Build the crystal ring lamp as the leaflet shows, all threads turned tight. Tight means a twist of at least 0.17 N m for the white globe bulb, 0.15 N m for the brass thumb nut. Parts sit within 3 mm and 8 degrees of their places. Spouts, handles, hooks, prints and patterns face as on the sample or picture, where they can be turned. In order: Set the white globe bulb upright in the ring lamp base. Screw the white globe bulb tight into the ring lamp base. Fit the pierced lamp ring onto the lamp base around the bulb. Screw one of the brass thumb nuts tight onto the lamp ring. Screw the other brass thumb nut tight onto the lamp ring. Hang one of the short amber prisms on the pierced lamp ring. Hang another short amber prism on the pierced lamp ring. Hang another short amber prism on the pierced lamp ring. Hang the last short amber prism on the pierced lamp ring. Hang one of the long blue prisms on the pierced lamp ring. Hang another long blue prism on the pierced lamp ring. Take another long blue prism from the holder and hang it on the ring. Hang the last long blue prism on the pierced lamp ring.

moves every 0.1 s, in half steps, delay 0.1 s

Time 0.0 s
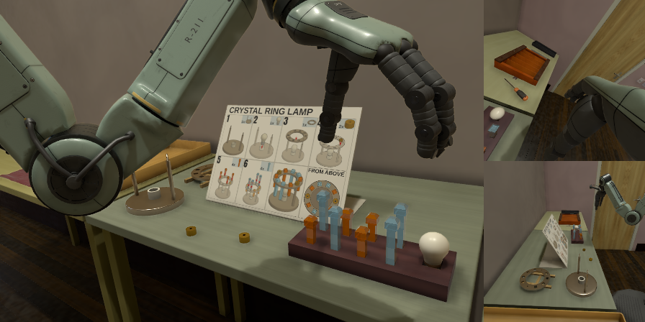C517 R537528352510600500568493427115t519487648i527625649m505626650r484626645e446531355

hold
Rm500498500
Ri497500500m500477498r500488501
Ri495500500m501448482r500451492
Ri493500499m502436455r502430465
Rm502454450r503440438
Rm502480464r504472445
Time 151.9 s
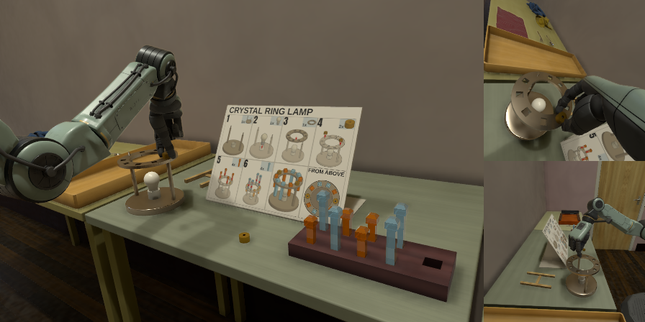C517 R443561480500600500486500599000t505543648i535567649m509554584r487550575e412538383

Rt511506498i494495497
Rt512506498i494495497
Rt512507497i494494496
Rt511508497i494493497
Rt510509497i495492497
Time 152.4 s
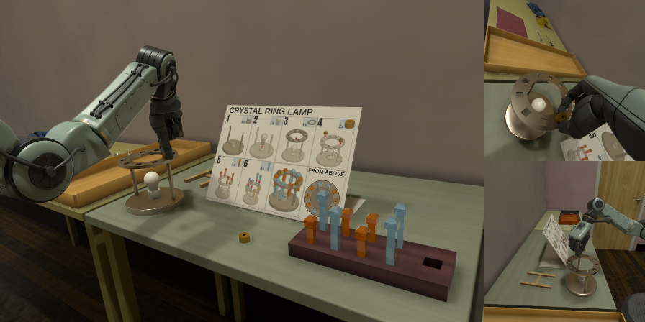C517 R443561480500600500486500599006t513538649i528572649m509554584r487550575e412538383

hold
Rt504499500i498503500
Rt503496499i499505500
Rt501496499i501505500
Rt494499500i506502500
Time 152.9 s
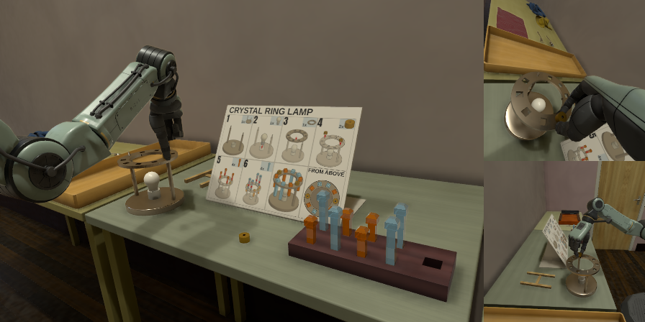C517 R443561480500600500486500599011t518534648i522576649m509554584r487550575e412538383

Rt488503500i512498500
Rt485508500i514494500
Rt489509500i510492500
Rt497509500i503492500
Rt505510500i497490499
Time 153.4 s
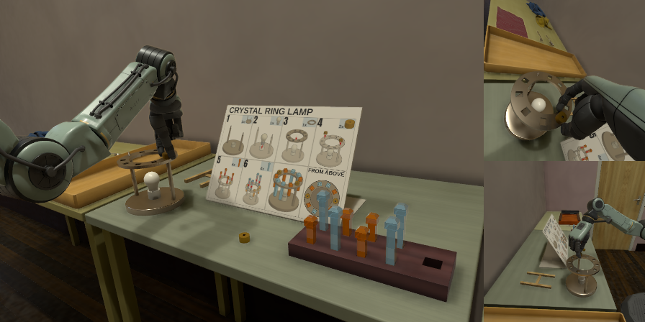C517 R443561480500600500486500599006t503538648i537573649m509554584r487550575e412538383

Rt509510499i494490497
Rt509506500i495493498
Ri495494498
Rt509505499i495495497
Rt510505498i494494497
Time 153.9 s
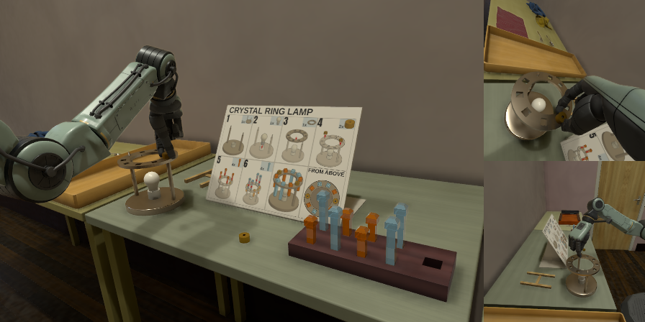C517 R443561480500600500486500599000t506543649i534568650m509554584r487550575e412538383

Rt512506498i494494497
Rt513507498i494494497
Rt513508497i494494497
Rt511510497i494493497
Ri495493497
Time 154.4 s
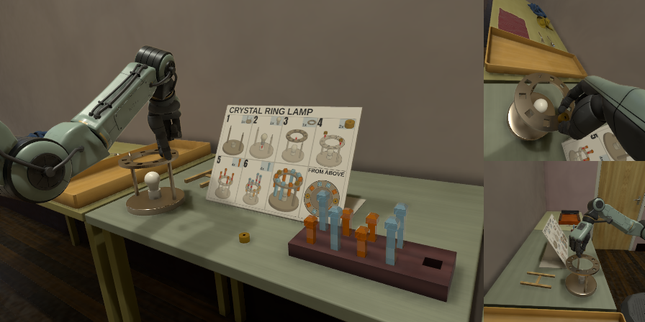C517 R442561480499600500485500599006t511537648i528572649m509554584r487550575e412538383

Rt510510498i496494498
Rt511504499i497500499
Rt510497500i497506500
Rt511496500i498507500
Rt507499500
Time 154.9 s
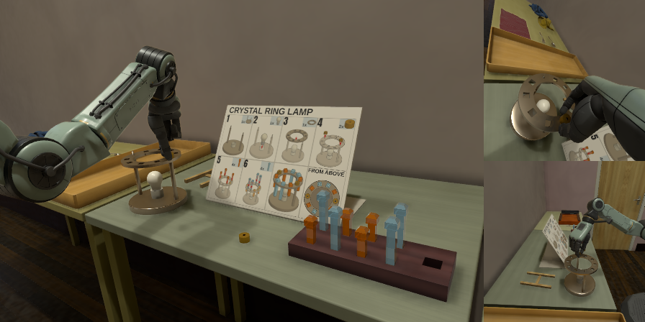C517 R442561480499600500485500599010t510534648i523573649m509554584r487550575e412538383

hold
R500500500500502500500
hold
Rm500500501
Ri499501501m499499505r500498504
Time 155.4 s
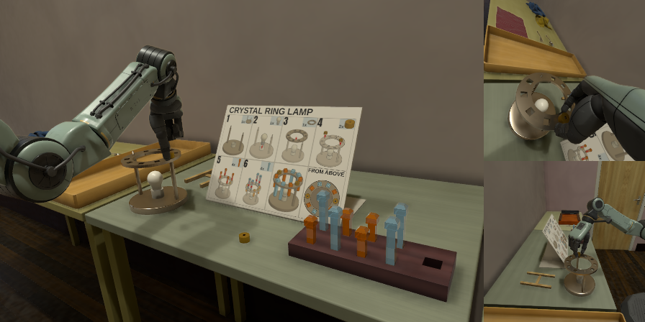C517 R443561480500600500487500599016t519531648i522579649m509554584r487550575e412538383

Rm499499505r500498505
R501500501t501502500i499501500
R507500504t501508499i500495499m500500499r500500499
R513498505t501507499i500496499m500500496r500500497
R508498503i500496499r500500496
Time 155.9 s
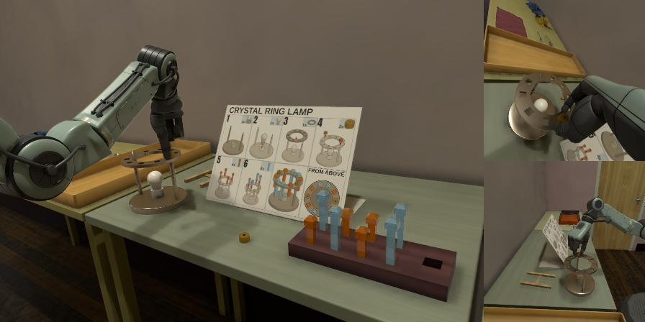C517 R444561480500600500487500599013t520533648i521579649m508553589r487548579e412537383

Rt499495501i499504501m500500502r500500502
Rt499494501i499506501m500500503
Rt500510498i501491498m500500502r500500502
Rt502528491i504473491m500500497r500501497
Rt504540484i507462484m500500496r500500496
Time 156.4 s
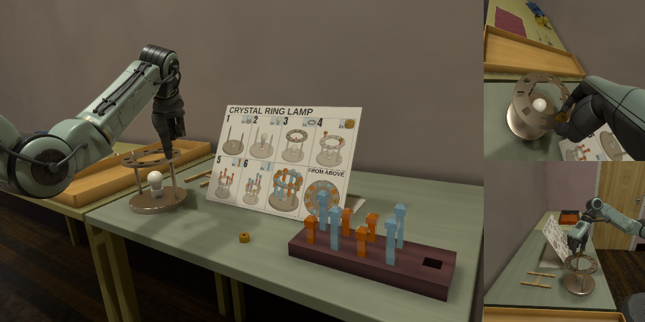C517 R445560481500600500487500599009t520536648i521575649m508552588r487548579e413537384

R500500500i506467485m500500496
Rt505537484i507466484m500500496r500500497
Rm500500496r500500497
Rm500500496r500500497
Rm500500496r500501497
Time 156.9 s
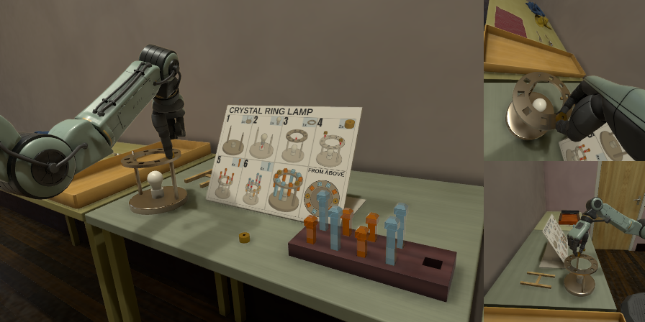C517 R445561481500600500487500599006t519538648i521573649m508553581r487549573e413537384

R501500501500508500500
R501500501500522500500m500501497r500501497
R500500500500532500500
R500500500500534500500m500501498r500501497
R501500501499534499500
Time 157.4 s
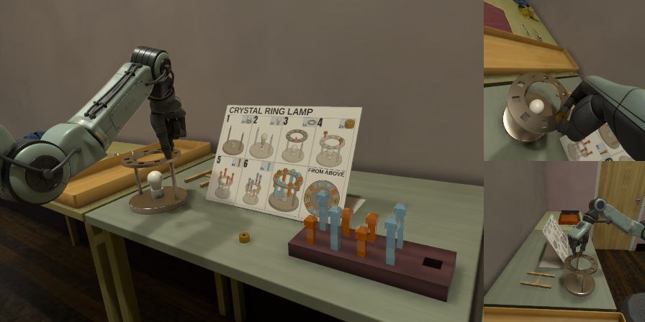C517 R445560481499600500505500600007t519538648i521574649m508554577r487550569e410539383

R503500500499534499500
R501500499501534499500
R501500499501534499500
R500500500500534500500
R501500499499534499500
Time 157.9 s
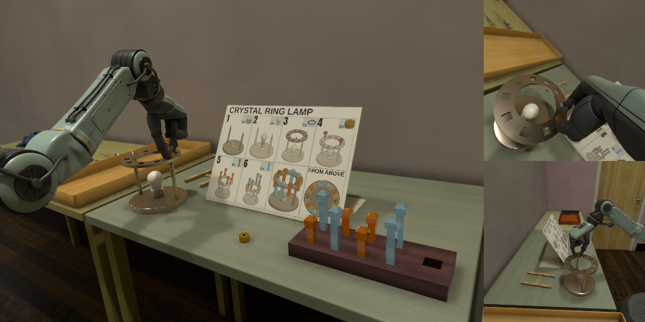C517 R445561481500600500537500593007t519538648i521574649m508554576r487551567e405542382

R500500500499534499500
R501500499499534499500
R501500499500526500500
R501500499500512500500
hold
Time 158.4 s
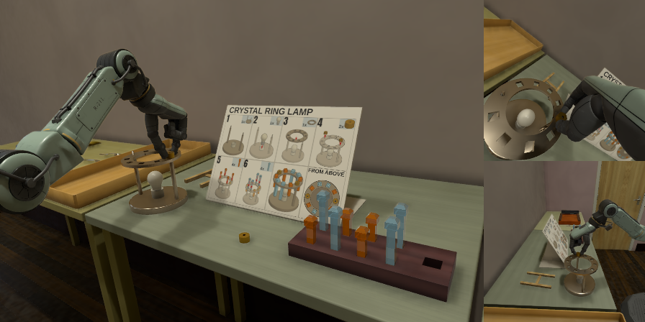C517 R445561481500600500562500579007t519538648i521574649m508554576r487551567e401542383

R501500499499500499500
hold
hold
Rt503520494i503482494
Rt501500500i500499500
Rt500499500i500501500
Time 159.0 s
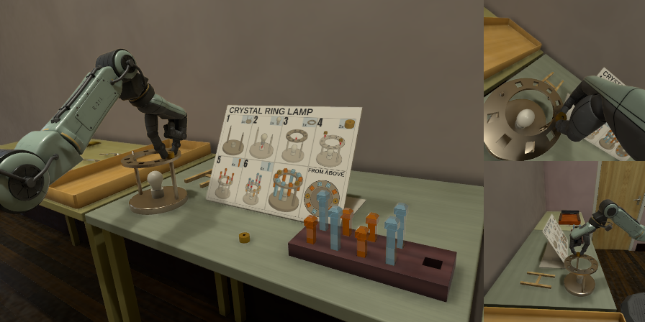C517 R445561481501600500562500578007t519538648i521574649m508554576r487551567e400542383

hold
Rt499500500
R500500500501500501500t499500500i500500499
Rt499498500i499502500
Rt500498499
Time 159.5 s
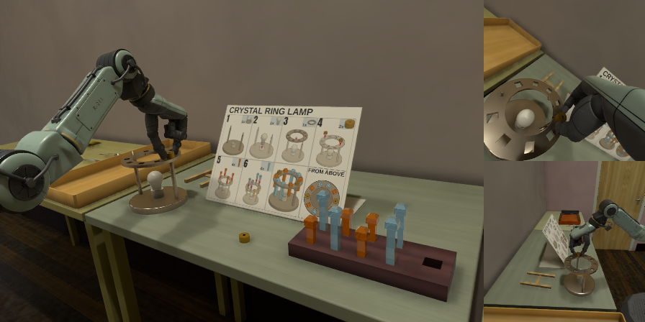C517 R445561481500600500562500578011t519535648i521576649m508554576r487551567e401542383

R500500500
Rt500498500i500501500m500499504r500499503
Rt500498501i500502501m500500507r500499506
R500500500500496500500m500499505r500498509
R500500500500490500500m500499508
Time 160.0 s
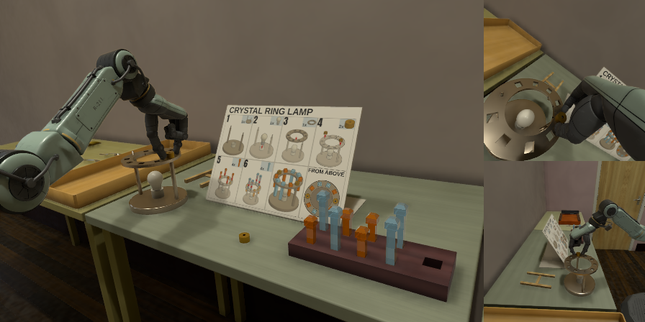C517 R445561481500600500562500578015t519532648i521579649m508553580r487550570e401542383

R500500500500482500500i499501500r500499505
R500500500500472500500m500500505
R500500500500466500500
R500500500500464500500
R500500500499464501500
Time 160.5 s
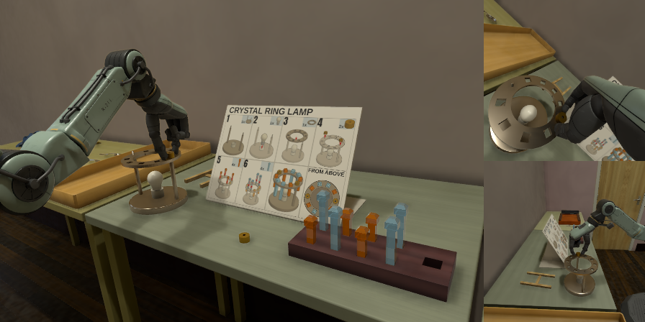C517 R445561481500600500544500590016t519531648i520581650m508552588r487548578e403542382

R500500500499464501500
R500502500500464500500
R500500500501464501500m500500501r500500501
R500500500501466501500
R500500500500466500500
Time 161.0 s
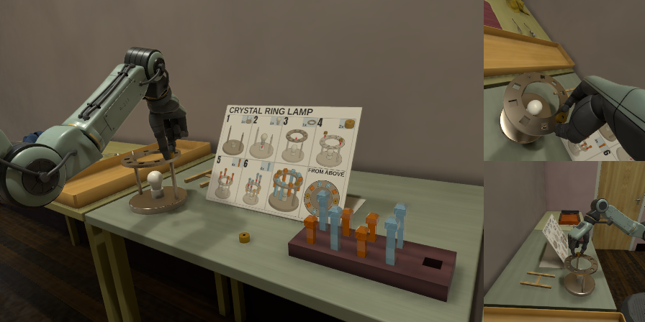C517 R445561481500600500507500600016t519531648i520581650m508552588r487548579e409540382

R500500500499470501500
R501500499499480501500
R501500499500488500500
hold
hold
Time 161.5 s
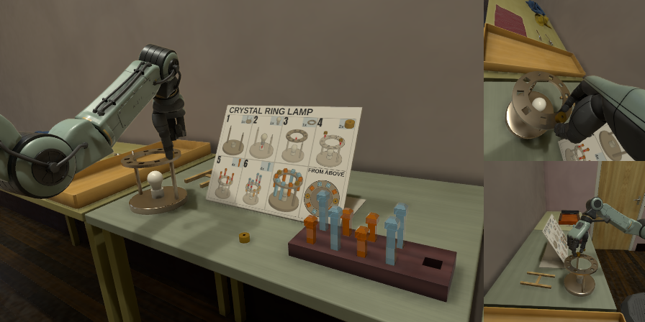C517 R445560481501600500486500599016t519531648i520581650m508552588r487548579e413537384

hold
R499500501t500501500i500499500m500500501r500500501
Rt500505500i500495500
Rt500508500i501492500
Rt500510500i501490500
Rt501508498i501493498m500500499r500500499
Rt503522492i504480492m500500497r500500497
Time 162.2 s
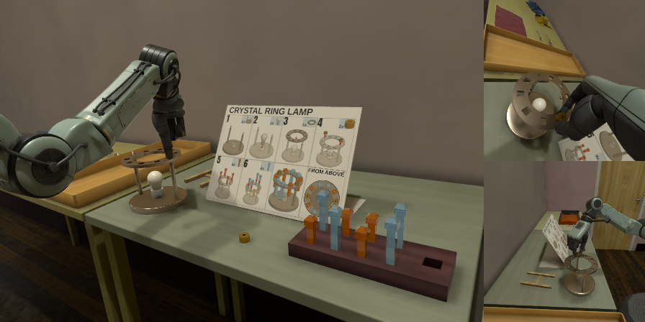C517 R445560481500600500487500599009t519535649i521576651m508552589r487548580e413536384

R500502500t505535484i507467483m500500496r500500496
Rt505537484i507465483m500500496r500500496
Rt505539483i507464483m500500496r500500496
Rm500500496r500500497
Rm500500496r500500497
